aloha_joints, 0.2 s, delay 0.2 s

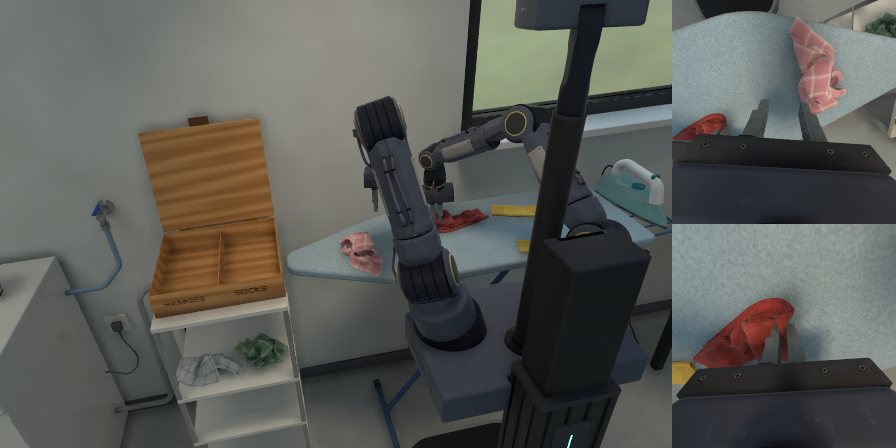R joints -25 60 -2 70 -23 64 54, 542 -10 909, -3 -9 -100, 30 95 -10, 7. L joints -20 21 -12 98 -17 64 -3, 450 190 1042, 0 0 -100, 34 94 0, 40. Torso joints 539. Base. Camera -711 504 1745, 84 -12 -53, -19 -98 -7
[-0.355, 0.375, -0.217, 1.718, -0.302, 1.124, -0.053, 0.36, -0.428, 1.047, -0.029, 1.227, -0.404, 1.116, 0.949, 0.07, 0.539, 0.000, 0.000, 0.000]

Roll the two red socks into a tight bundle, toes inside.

[-0.355, 0.374, -0.217, 1.719, -0.302, 1.124, -0.052, 0.36, -0.352, 0.936, 0.029, 1.313, -0.383, 1.049, 0.816, 0.07, 0.540, 0.000, 0.000, 0.000]
